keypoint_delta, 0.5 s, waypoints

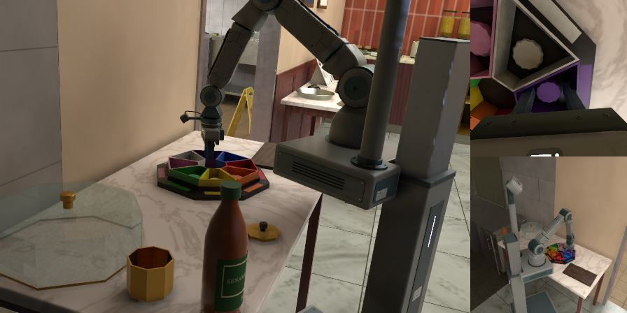R -47 513 1505, 1 100 -1, -18 1 98, 52. Base. Camera 541, 3 31 95, 100 -8 0

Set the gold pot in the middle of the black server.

R501500500496500504499499496 B500500500
